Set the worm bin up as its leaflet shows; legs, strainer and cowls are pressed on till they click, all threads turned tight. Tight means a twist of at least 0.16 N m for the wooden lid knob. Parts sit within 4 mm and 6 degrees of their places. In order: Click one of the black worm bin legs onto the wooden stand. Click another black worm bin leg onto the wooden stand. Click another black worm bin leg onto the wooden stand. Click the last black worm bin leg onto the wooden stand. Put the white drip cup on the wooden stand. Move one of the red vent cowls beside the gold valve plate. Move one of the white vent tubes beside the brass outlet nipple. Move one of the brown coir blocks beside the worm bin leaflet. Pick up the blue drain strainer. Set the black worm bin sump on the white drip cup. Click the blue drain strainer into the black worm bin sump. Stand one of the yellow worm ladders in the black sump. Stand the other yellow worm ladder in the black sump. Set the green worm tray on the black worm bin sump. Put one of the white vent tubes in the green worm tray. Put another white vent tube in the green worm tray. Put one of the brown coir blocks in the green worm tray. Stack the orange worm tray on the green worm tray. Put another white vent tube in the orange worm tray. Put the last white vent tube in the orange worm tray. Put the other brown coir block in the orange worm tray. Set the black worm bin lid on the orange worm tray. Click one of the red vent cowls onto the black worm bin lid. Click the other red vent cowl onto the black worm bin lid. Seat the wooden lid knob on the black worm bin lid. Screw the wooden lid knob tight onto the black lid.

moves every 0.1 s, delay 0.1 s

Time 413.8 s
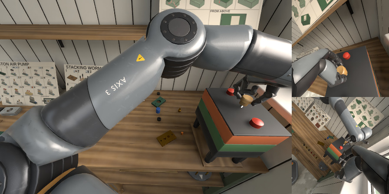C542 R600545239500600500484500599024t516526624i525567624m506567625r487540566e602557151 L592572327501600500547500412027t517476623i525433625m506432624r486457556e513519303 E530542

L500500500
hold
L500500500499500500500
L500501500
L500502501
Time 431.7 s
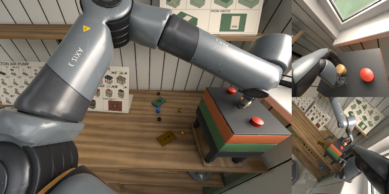C542 R600545239500600500484500599024t516526624i525567624m506567625r487540566e602557151 L592575327499600500433499425042t517483624i526424624m506424625r487460566e489508316 E530542

L502499501502446500500
L501498501502445500500
L501499500501448501500e546516468
L501499500501455501500
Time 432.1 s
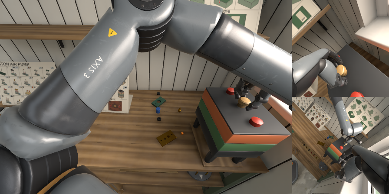C541 R600545239500600500484500599024t516526624i525567624m506567625r487540566e602557151 L593575327499600499507500400042t517483624i526424624m506424625r487460566e507511304 E530542

L500499500501465501500
L499500499501480501500
L499500500
hold
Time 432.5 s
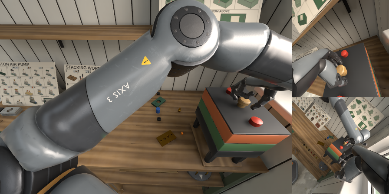C541 R600545239500600500484500599024t516526624i525567624m506567625r487540566e601557151 L593575327498600499547500412042t517483624i526424624m506424625r487460566e515517298 E530542

hold
hold
hold
L500500501
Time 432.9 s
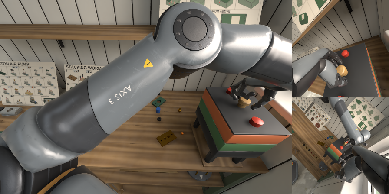C542 R600545239500600500484500599024t516526624i525567624m506567625r487540566e602557151 L593575327498600500547501412042t517483624i526424624m506424625r487460566e515517298 E530542

L500499502
hold
hold
hold
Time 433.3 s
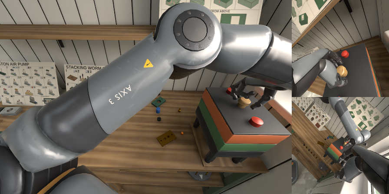C542 R600545239500600500484500599024t516526624i525567624m506567625r487540566e602557151 L593575328498600500547501412042t517483624i526424624m506424625r487460566e515517298 E530542

L500501500t500497500i500503500m500503500
L499502500t500495500i500504500m500505500
L499502500t500495500i500504500m500505500
Lt500496500i500504500m500505500
Lt500496500i500504500m500505500
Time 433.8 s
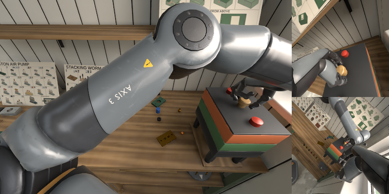C542 R600545239500600500484500599024t516526624i525567624m506567625r487540566e602557151 L593576328498600500547501412033t517479624i526428624m506429625r487460566e515517298 E530542

L500500499500502500500t500501500i500504500m500505500
L500500499500514500500i500504500m500500499
L500500499500529500500t501489498i500504499m500505498r500500499e476480515
L499500500499541500500t502476494i499509498m500510496r500500497
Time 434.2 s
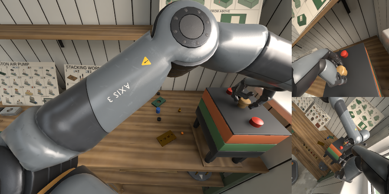C542 R600545239500600500484500599024t516526624i525567624m506567625r487540566e602557151 L593576328498600500534501406031t517479624i525432625m506431625r487460566e510513302 E530542

L498500499499549500500t503467489i499512496m500515494e458480527
L497500499499553500500t502470489i499512496r500500497
L497500500499554500500t502470490i499514496m500517494r500500497e455495530
L498500500499553500500r500500497
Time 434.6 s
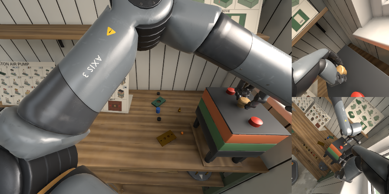C541 R600545239500600500484500599024t516526624i525567624m506567625r487540566e602557151 L593576327498600501463501407026t518475623i525433624m506431624r487460563e492507314 E530542

L498501500499553500500r500500497e462510527
L498501500499551500500
L498501500499548500500i499513496r500499497
L499501501499546500500
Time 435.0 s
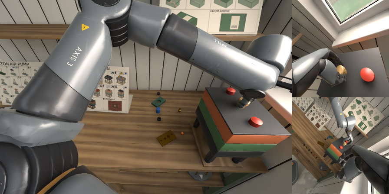C542 R600545239500600500484500599024t516526624i525567624m506567625r487540566e602557151 L592576327499600503409501459026t518475623i525433624m506431624r487460559e479513324 E530542

L500500501499544500500e494539520
L500500500499544500500t501470489r500499499e504556521
L500500502499547500500e516556513
L499500503499550501500
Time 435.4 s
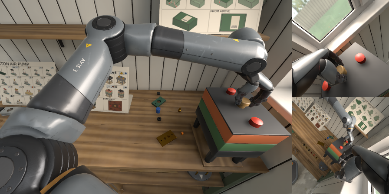C542 R600545239500600500484500599024t516526624i525567624m506567625r487540566e602557151 L592576327501600503403501525026t517475623i525433624m506431624r487458557e481533331 E530542

L500500501499552501500
L500499500499552501500
L500500500499546501500
L500500500499535501500e548494467
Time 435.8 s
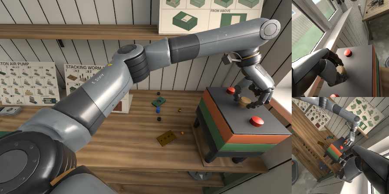C542 R600545239500600500484500599024t516526624i525567624m506567625r487540566e602557151 L592575328503600501446501584026t517475623i525433624m506431625r487458557e500540323 E530542

L500500499499520501500
L500500499500507501500
L500500499
hold
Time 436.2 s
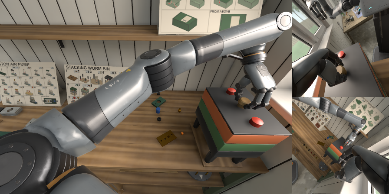C541 R600545239500600500484500599024t516526624i525567624m506567625r487540566e602557151 L592576328503600500469501595026t517475623i525433624m506431625r487458557e507539317 E530542

Lt501478494i499509498m500512496r500499500
L500499499t500494499i500503499m500504499r500499500
Lt500501500i500499500m500499500r500501500
L500499500t500501500i500498500r500501500
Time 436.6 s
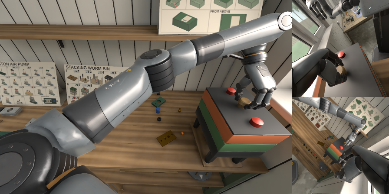C542 R600545239500600500484500599024t516526624i525567624m506567625r487540566e602557151 L592576328502600500469501595029t517477624i525432624m506431625r486458557e507539317 E530542

L500499500500497500500t500501500i500498500m500498500
L500499500500485500500t500501500i500498500m500498500e477499517
L499500499501471500500t500505499i501494500m500494500r500500502
L498500499500458500500t500505499i501494500m500495500r500501505
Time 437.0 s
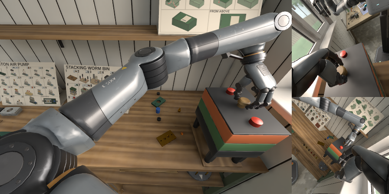C541 R600545239500600500484500599024t516526624i525567624m506567625r487540566e601557151 L592576328502600501449500586036t517480624i526429624m506427625r487458557e498538324 E530542

L498500499500451499500t500503500r500501505e447487524
L499501498500449499500r500501506
L500501497500451499500r500501505e467466503
L501500498500453499500t500499500r500500504
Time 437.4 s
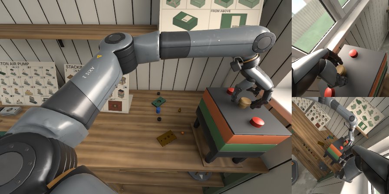C542 R600545239500600500484500599024t516526624i525567624m506567625r487540566e602557151 L592575327500600503404499529043t517483624i526424624m506424625r487460565e481529330 E530542

L501500499501455499500
L501500499501455499500
L501500500501454499500e509472484
L501500500501452499500
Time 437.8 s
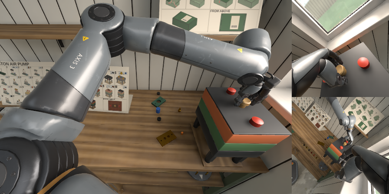C542 R600545239500600500484500599024t516526624i525567624m506567625r487540566e602557151 L592575327499600502407500463042t517483624i526424624m506424625r487460566e480515325 E530542

L502500500501449500500
L502500501502448500500e535487476
L502499501502448500500
L501499501502448500500e543498470
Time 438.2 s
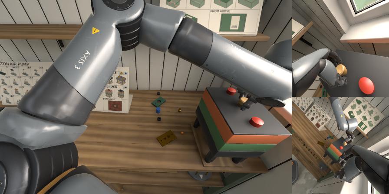C541 R600545239500600500484500599024t516526624i525567624m506567625r487540566e602557151 L592576327498600501458500409042t517483624i526424624m506424625r487460566e493510316 E530542

L501499501501448500500
L501499500501451501500
L500500500501459501500e538513470
L500500499501470501500
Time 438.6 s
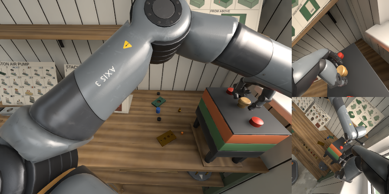C542 R600545239500600500484500599024t516526624i525567624m506567625r487540566e602557151 L593576328497600500527500404042t517483624i526424624m506424625r487460566e510514303 E530542

L500499499501486501500
hold
L498500500500500500500
hold
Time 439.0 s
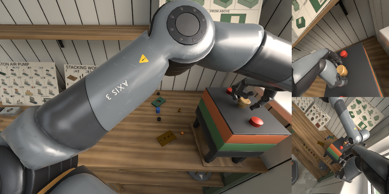C542 R600545239500600500484500599024t516526624i525567624m506567625r487540566e602557151 L593575327497600500539501408042t517483624i526424624m506424625r487460566e513516300 E530542

L500500500
L501500500t500495500i500504500m500505500
L501501501
Lt500495500i500504500m500505500
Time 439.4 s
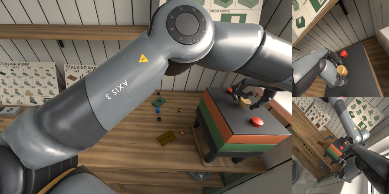C541 R600545239500600500484500599024t516526624i525567624m506567625r487540566e602557151 L593576328497600500539501408035t517479624i526427624m506427625r487460566e513516300 E530542

Lt500496500i500504500m500505500
L500500501t500496500i500504500m500506500
Lt500501500m500501500
L500500500500506500500t500490498i500503499m500505498r500500499
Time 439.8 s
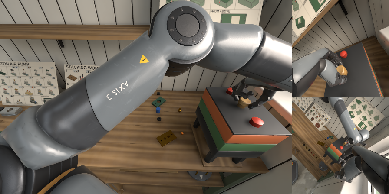C542 R600545239500600500484500599024t516526624i525567624m506567625r487540566e602557151 L593576328497600500539501408031t517478624i526431624m506431625r487460566e514517300 E530542

L500501499500520500500t502478494i499508498m500510496r500500497e484486510
L499500499499534500500t503468489i499513496m500515494
L498500500499545500500t503470490r500500497
L498500500499551500500t503470490i499514497m500517494r500500497e457487529
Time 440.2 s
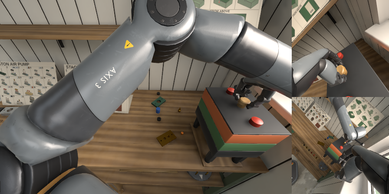C541 R600545239500600500484500599024t516526624i525567624m506567625r487540566e602557151 L593576328497600501495501400027t517475623i525432624m506431625r487459563e503510308 E530542

L498500500499553500500r500500497
L498501499499554500500r500500497e457502529
L499501499499554500500
L499501500499552500500r500499497
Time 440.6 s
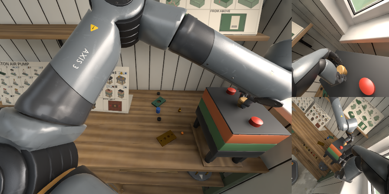C542 R600545239500600500484500599024t516526624i525567624m506567625r487540566e602557151 L592575327498600503424501435027t517475623i525432624m506431625r487459560e485510320 E530542

L498501501499548500500e476516519
L499501501498546500500
L500501500498544500500i499513496r500499499e493536519
L500501500499543500500e502552520
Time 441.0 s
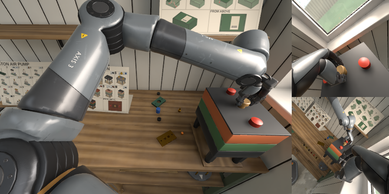C541 R600545239500600500484500599024t516526624i525567624m506567625r487540566e602557151 L592576327501600503400501498027t517475624i525432624m506431625r487458557e478521328 E530542

L500500501499544501500e513555513
L499500502499548501500
L500500502499550501500
L500500501499550501500
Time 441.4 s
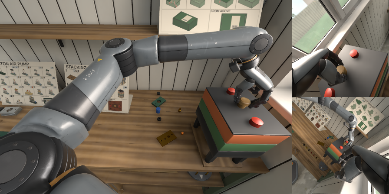C542 R600545239500600500484500599024t516526624i525567624m506567625r487540566e602557151 L592576328503600502422501563027t518475624i525432624m506431625r486458557e488539330 E530542

L500500500499546501500
L500500500500538501500e549495468
L501499500500530501500
L500499499500521501500
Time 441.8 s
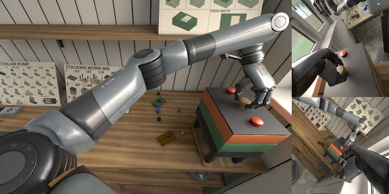C542 R600545239500600500484500599024t516526624i525567624m506567625r487540566e602557151 L592576328504600499469502595027t518475624i525432624m506431625r486458557e508539317 E530542

L499500498500510501500
hold
hold
Lt500476492i499510497m500513495r500499499
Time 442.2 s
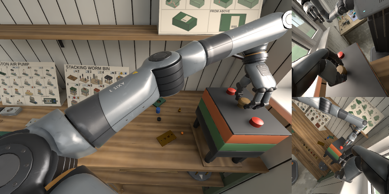C542 R600545239500600500484500599024t516526624i525567624m506567625r487540566e602557151 L592576328503600499477502597027t518475624i525432624m506431625r486458557e512538312 E530542

Lt500479494i499508498m500512496
hold
L499499500
hold
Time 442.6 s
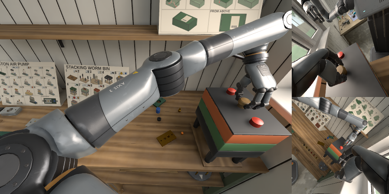C542 R600545239500600500484500599024t516526624i525567624m506567625r487540566e602557151 L592576328503600499477502597027t517476624i525432624m506431625r486457556e512538312 E530542

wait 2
Lt500483496i500506499m500509497
L499498500t500494499i500502500m500503499
Lt500501500i500499500m500499500
L500498500501498500500t500501500i500499500m500499500
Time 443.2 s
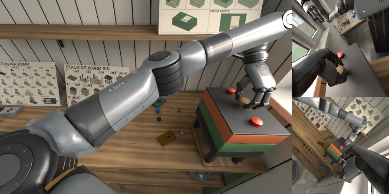C542 R600545239500600500484500599024t516526624i525567624m506567625r487540566e602557151 L591576328503600499477502597030t517477624i526431625m506430625r486457556e512538313 E530542

L500499500501488500500t500501500i500498500m500498500e478499521
L500500499500478500500t500502500i500498500m500498500
L498501500500467499500t500505500i501494500m500495500r500501502e452499536
L498501500500457499500m500495500r500502505
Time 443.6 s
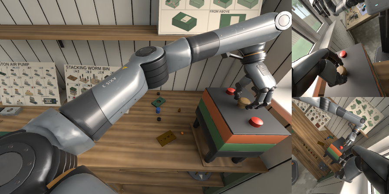C542 R600545239500600500484500599024t516526624i525567624m506567625r487540566e601557151 L592575328503600501449500586036t517480624i526428625m506427625r486457556e498538324 E530542

L498501499499452499500r500503506e447484523
L499501497499450499500t500501500i500499500r500502507
L500500497500452499500m500500499r500501505
L501500498500454499500r500500504
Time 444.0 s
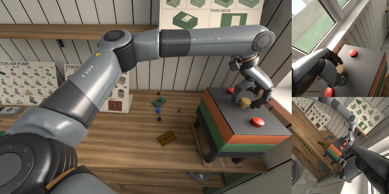C542 R600545239500600500484500599024t516526624i525567624m506567625r487540566e602557151 L591575328501600503405500531043t517483624i526424625m506424625r487460565e480528330 E530542

L501500499500455498500e488463490
L501501500501456498500
L501500500501456499500
L501500500501454499500
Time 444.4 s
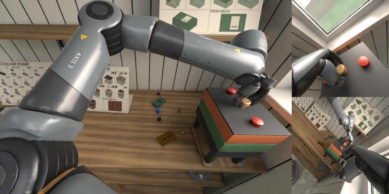C542 R600545239500600500484500599024t516526624i525567624m506567625r487540566e602557151 L592576327500600503406501467043t517483624i526424625m506424624r487460567e479515325 E530542

L502500500501451499500e525481479
L502500500501449499500
L502499501501447500500
L502499501501447500500e544497470
